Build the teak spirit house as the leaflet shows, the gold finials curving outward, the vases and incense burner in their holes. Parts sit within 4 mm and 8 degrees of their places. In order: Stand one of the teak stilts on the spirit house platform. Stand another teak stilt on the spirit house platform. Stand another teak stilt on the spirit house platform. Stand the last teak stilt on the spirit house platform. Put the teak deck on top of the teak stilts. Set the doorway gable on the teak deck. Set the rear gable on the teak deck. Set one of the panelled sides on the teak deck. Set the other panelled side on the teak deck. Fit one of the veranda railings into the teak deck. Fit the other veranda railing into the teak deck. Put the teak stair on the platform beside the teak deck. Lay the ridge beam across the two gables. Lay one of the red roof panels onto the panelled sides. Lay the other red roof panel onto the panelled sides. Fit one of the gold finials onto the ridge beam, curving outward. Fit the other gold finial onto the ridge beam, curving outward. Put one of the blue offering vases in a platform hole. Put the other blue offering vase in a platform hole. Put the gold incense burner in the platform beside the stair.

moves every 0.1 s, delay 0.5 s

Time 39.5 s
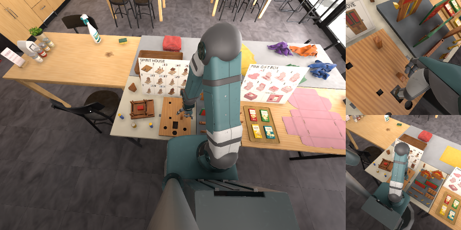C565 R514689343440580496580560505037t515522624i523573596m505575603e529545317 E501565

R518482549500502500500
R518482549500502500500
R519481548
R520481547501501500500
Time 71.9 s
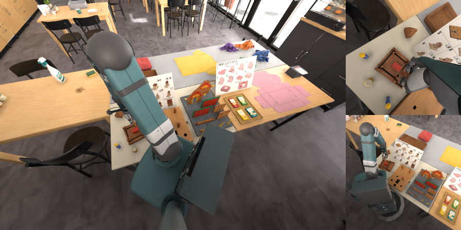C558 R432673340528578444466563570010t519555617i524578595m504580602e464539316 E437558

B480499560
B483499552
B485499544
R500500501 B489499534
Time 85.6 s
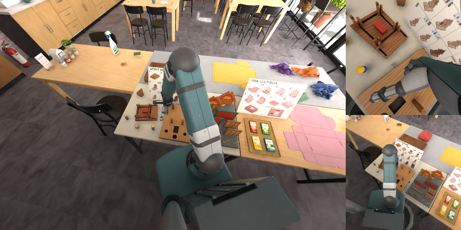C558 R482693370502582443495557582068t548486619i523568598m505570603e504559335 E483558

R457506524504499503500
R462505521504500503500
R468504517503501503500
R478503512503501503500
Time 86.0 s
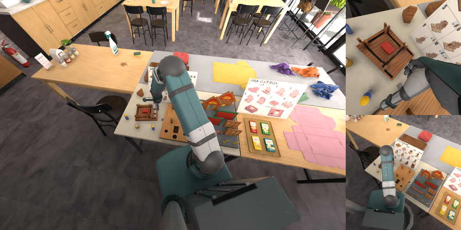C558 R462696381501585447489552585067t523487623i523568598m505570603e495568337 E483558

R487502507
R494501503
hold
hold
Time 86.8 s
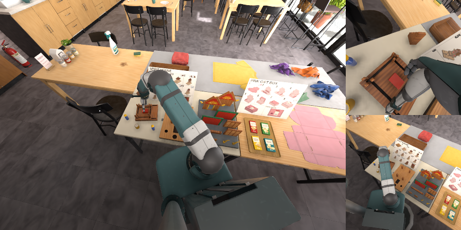C558 R439699393497588453486546588067t515488623i523568598m505570603e486581339 E483558

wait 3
Rt500517502
Rt499518502
Rt500517501
Rt500509499
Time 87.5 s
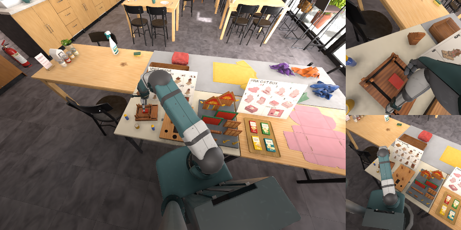C558 R439699393497588453486546588067t515488623i523568598m505570603e487580339 E483558

hold
hold
Rt500501500
hold
hold
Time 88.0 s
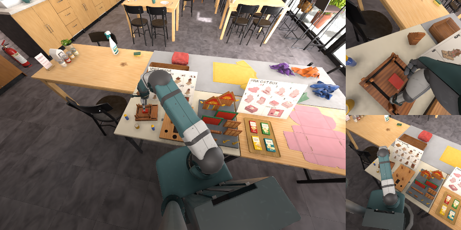C558 R439699393497588453486546588046t515508625i523568598m505570603e487580339 E483558

R500504499
R499509498500499500500
R499516498
R499522499
R500522500
R501519499
R501513498
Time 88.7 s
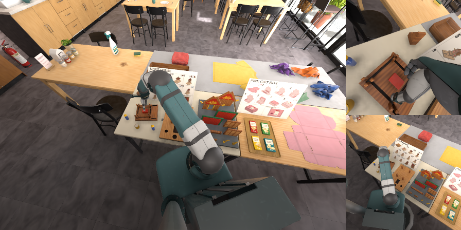C558 R439701393497588453486546588045t515509624i523568598m505570603e486582340 E483558

R500508498
R500503498
hold
hold
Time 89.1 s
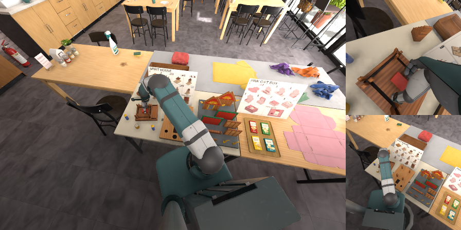C558 R439711392497588453486546588045t515510624i523568598m505570603e485588341 E483558

Rt500512500
Rt498514501
Rt498516500
Rt499515500
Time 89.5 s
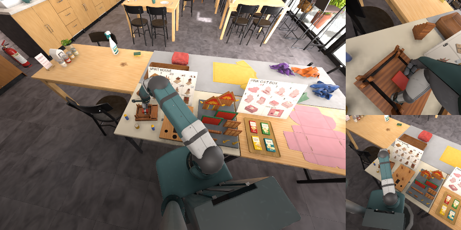C558 R439711392497589454485545588045t515509624i523568598m505570603e484589342 E483558

Rt501516499
Rt502516498
Rt503519496
Rt503521495
R500502501
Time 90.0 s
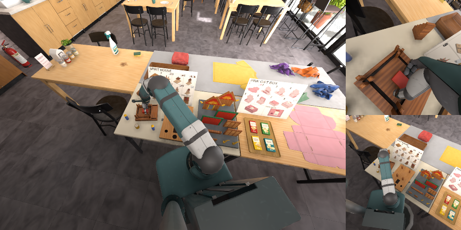C558 R439711392497589454485545588030t513524625i523568598m505570603e484589342 E483558

Rt502521495
hold
hold
R500503500499502500500
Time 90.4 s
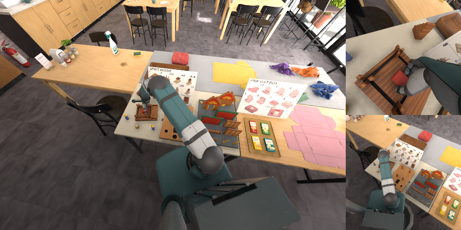C557 R439711392497589454485546588025t514531625i523570598m505571603e484589342 E483558

R501503500499505500500
R501503501498510501500
R502503501496516501500t504520495
R502503501495521501500t506519495
R503504500494524501500t508519495m500498500
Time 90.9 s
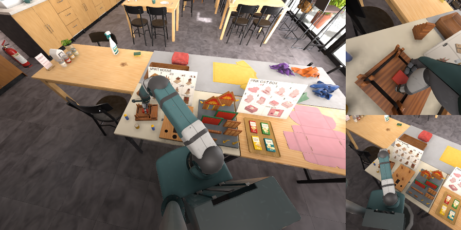C557 R438711392497588453486546588024t514532626i523570598m505572603e484589342 E483558

R503504499494525501500t509519495
R502505498494526500500t509518495
R501505497493526500500t507518495m499497501
R501506497493527499500
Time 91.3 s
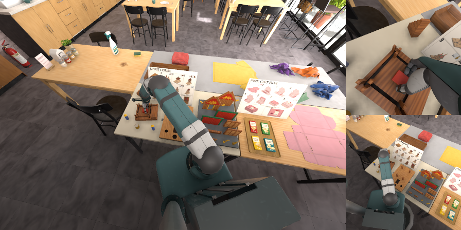C557 R439711393486587452501548588024t512533626i523570599m506573603e485589342 E483558

R500506497493527499500
R500507496494527499500t502519495
R500507495494527499500t500519494
R500508495494528499500t499519494
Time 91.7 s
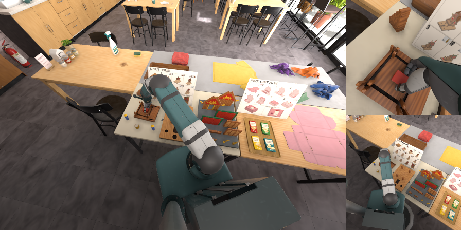C557 R439710394467583455530554579024t516533626i523570599m507573602e486588343 E483558

R500508496495528499500t499519494
R500508496495527498500m499499501
R500508496496524498500t503519494
R500508497497520499500
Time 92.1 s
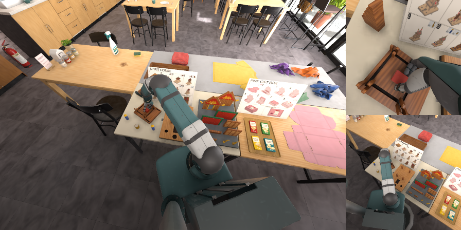C557 R439710395452580465556559559023t516533627i523568599m507573601e486588343 E483558

R500508497498514499500
R500507497499509499500
R500507498499506500500
hold
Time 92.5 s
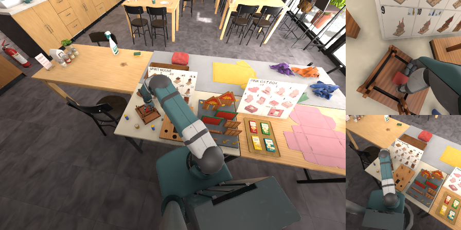C557 R439710395443579480574561530023t511533626i523568598m507573600e485588342 E483558

R499507498500502500500
hold
Rt505498500m500501500
Rt509485501
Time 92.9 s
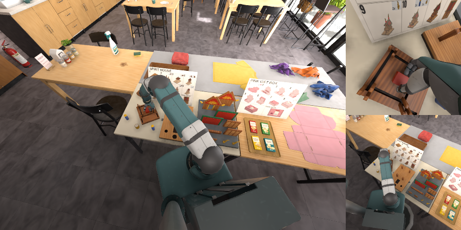C557 R440710395441580488578560516023t510533626i523568598m507573599e485589342 E483558

Rt510481501
Rt509478500m500501501
Rt500482499m500501502
Rt495485498
Rt493492498
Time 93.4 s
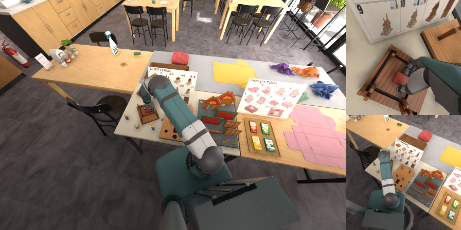C557 R440710395441580488579560515026t513529626i523568598m507572598e485589342 E483558

Rt495497499m500501501
Rt498501499
hold
hold
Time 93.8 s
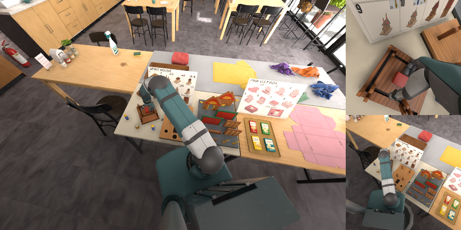C557 R440711395441580488579560515049t518505626i523568598m507571597e485589342 E483558

R501501498
R502495498
R502483499
R502472500
R502468500t500501500
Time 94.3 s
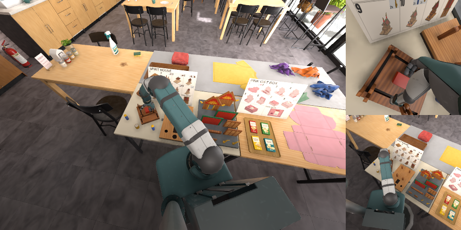C557 R440711395441580488579560515051t514504624i523568598m507571597e485589342 E483558

R501469500t500503500
R500477500t501504500
R500486500t501504500
R500494500t501503500
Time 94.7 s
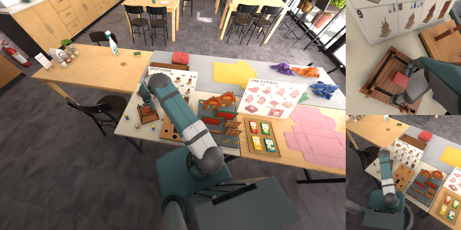C558 R441704394441580489579560514052t514504624i523568598m507572598e486583340 E483558

hold
hold
hold
hold
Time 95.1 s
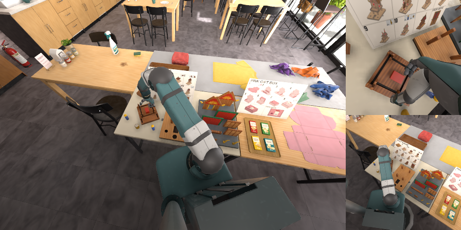C558 R441694394441580489579560514048t514507624i523568598m507572598e488576338 E483558

R498500500
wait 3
Ri500501503m500500501
Rt500496501i499506515m500503507
Rt500488501i499521526m500512518
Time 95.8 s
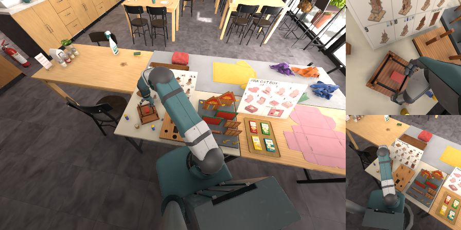C558 R440693394441580489579560514047t515509624i523568598m507572598e488576338 E483558

Rt500482499i499533521m499521521
Rt501484498i499529509m498527518
hold
Ri500505499m498510503
Ri500502500m499506501
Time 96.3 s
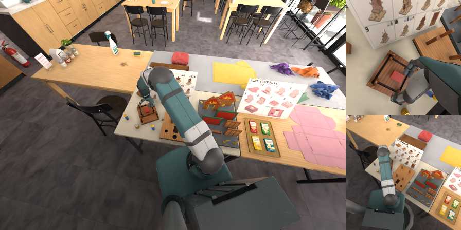C558 R440693394441580489579560514057t515504625i522576615m507576607e488576338 E483558

hold
hold
hold
R500501500501496501500t500516501i500488501m500488500
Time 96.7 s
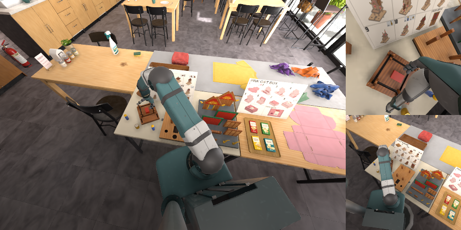C558 R440693394441580489579560514096t516488623i521605624m505602625e488576338 E483558

R500501500503491502500
R501501501506484503500i500487500m500488500
R501502502509477504500i500496500
R500503502512471504500i500499500m500499500
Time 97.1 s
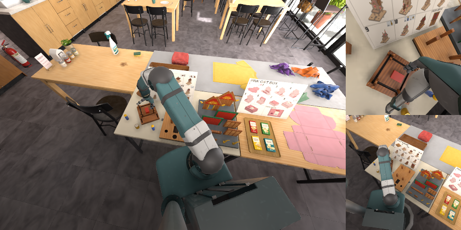C558 R440693394441580489579560514096t516488623i521606624m504606625e488576338 E483558

R500503502514467503500i500498500m500497500
R500502502516465502500
R500502501517465500500
R499502501518466498500
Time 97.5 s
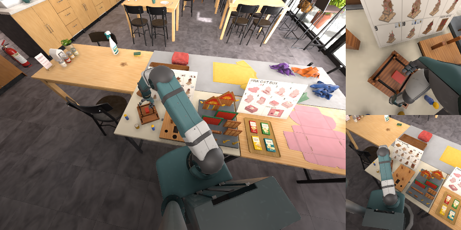C558 R440694395441578480567561542073t516504624i521592625m504593625e489574338 E483558

R499503500518467497500
R499502499519467496500
R498502498520468494500
R498502498520471494500
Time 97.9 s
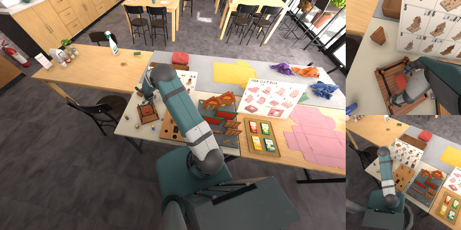C558 R441695395451583472537549579071t516504624i521590625m504590625e491572337 E483558

R498502498518474494500
R499502498514481494500
R499501498510487496500
R499501499506493498500
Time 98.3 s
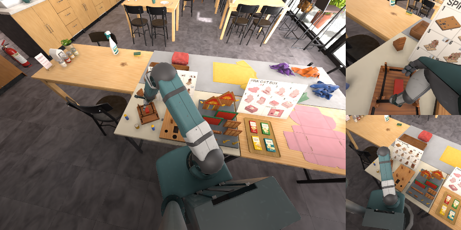C558 R441697395471593477493522597071t516504624i521590625m504590625e491571336 E483558

R500501499503496499500
R500501499
hold
hold
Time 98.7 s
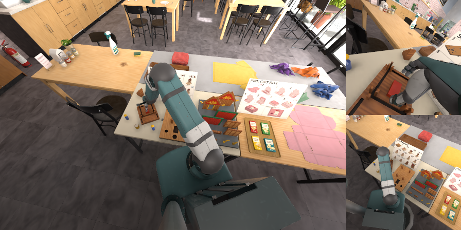C558 R441697395483598492465502594071t516504624i521590625m504590625e490571336 E483558

hold
hold
R501503500
R501508500499501501500
R501515500
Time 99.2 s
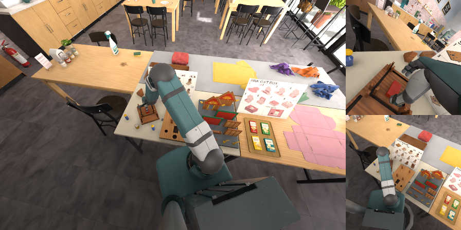C558 R441698395484599494462500592071t516504624i521590625m504590625e490571336 E483558

R500521499500501501500
R500520500
R500517500
R501513500
R501508500
R500504500
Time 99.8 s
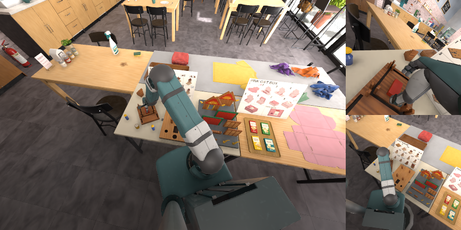C558 R441703395484598493463500593071t516504624i521590625m504590625e488576338 E483558

R500501500
hold
hold
hold
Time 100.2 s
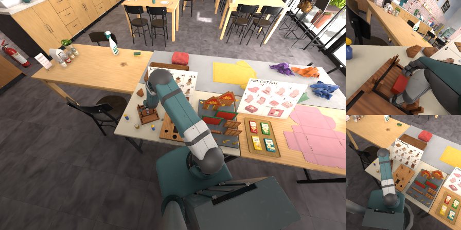C558 R441709395483598493463500593071t516504624i521590625m504590625e487580340 E483558

hold
hold
R501499500
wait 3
Rt500506500i500494500m500495500
hold
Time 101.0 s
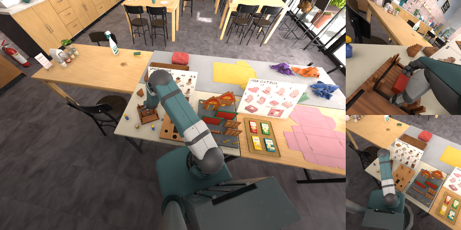C558 R441710395483598494463500593071t516504624i521590625m504590625e487580340 E483558

Rt500506500i500494500m500495500
Rt499505500i500494500m500495500
Rt499505500i500495500m500495500
Rt500505500i500495500m500495500
Rt500504500i500495500m500495500
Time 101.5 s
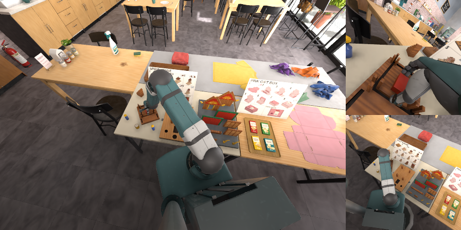C558 R441710395483598494463500593063t516508624i521585625m504587625e487580340 E483558

Rt500504500i500495500m500495500
Rt500504500i500499500m500495500
R500500500t500504500i500501500m500495500
Rt500506500i500495500m500498500
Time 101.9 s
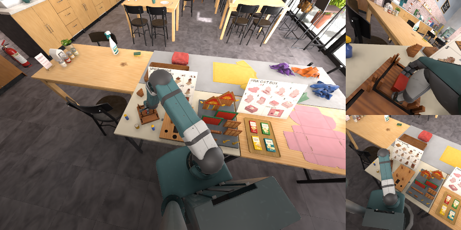C558 R441710395483598494463500593052t515513624i521579625m504581625e487580340 E483558

Rt502522496i500485498m500493498
Rt503537489i499475494m500488496
Rt504541485i499473492m500486495
Rt504542484i499471491m500484495
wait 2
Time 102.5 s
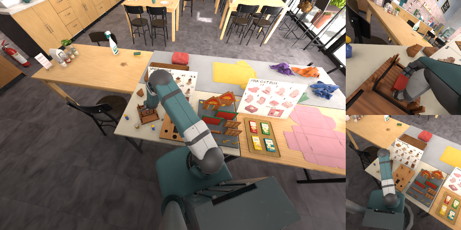C558 R441710395483598494463500593045t515517624i521576625m504577626e487580340 E483558

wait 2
R500500500499501501500
R501500500499503502500
R502500500499505503500
R504500500498507505500
R505500500498509507500
R505501500498511508500
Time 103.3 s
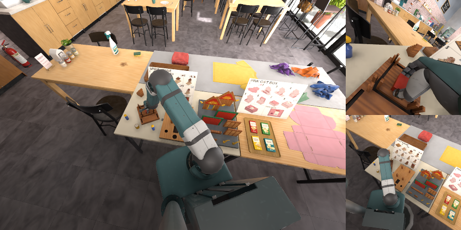C558 R441710395483598493464500593041t515519624i521575625m504576625e487580340 E483558

R505501500498510508500
R505501500499508507500
R503501500499506505500t508541484m500483495
R502501500499504503500
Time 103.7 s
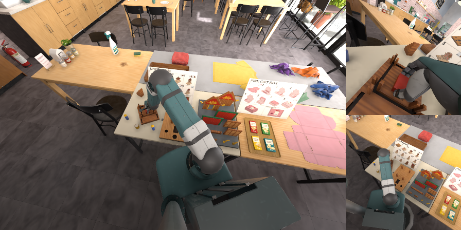C558 R442710394475597493473500596042t513519624i521575625m504576625e488580340 E483558

R501501500500502502500
hold
hold
R500495500
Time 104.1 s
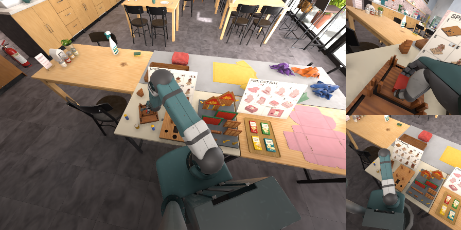C558 R443710394465594494485500599042t512519624i521575625m504576625e488581341 E483558

R500489500
R500484500
R500483500
R500485500
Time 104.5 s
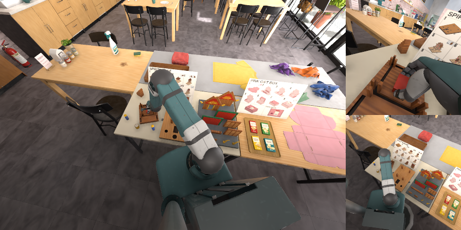C558 R443710394464593495486500599042t513519624i522575625m504576625e488581341 E483558

R500491500
hold
hold
hold
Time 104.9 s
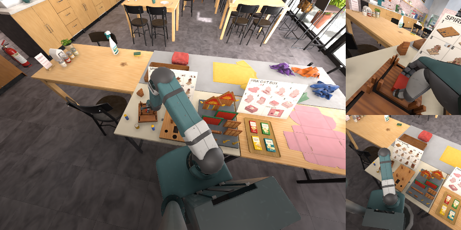C558 R443705394464593495487500599042t515519624i521575625m504575625e490576339 E483558

R503494501
R507488503500501500500
R516483507500502499500
R525480512500504498500
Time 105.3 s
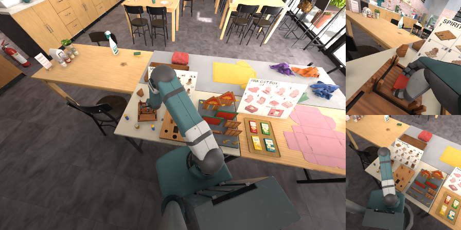C558 R443703394464593495487500599042t515519624i521575625m504575625e490575338 E483558

R535478516500505498500
R542477516500506498500
R546477510500506498500
R549478502500506497500
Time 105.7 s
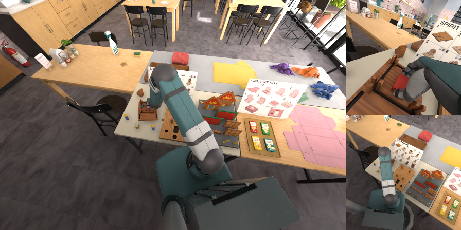C558 R447699396464593496489500599042t515519624i521575625m504575625e493571338 E483558

R550480494500506497500
R550482487500506497500
R548483482499505497500
R547484478499505497500
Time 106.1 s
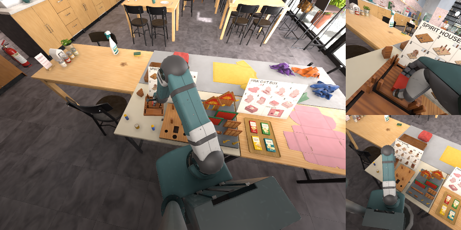C558 R464689402467594499497500600041t515519624i521575625m504575625e503563337 E483558

R547486476500506497500
R546489475499506497500
R541494478499506497500
R534500482499505498500
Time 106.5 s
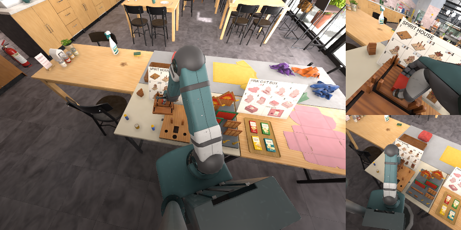C558 R485681398471596502506500600041t515519624i521575625m504575625e514552332 E483558

R523507489499503498500
R513511494t505542484m501485496
R505509498500501500500
R502504499
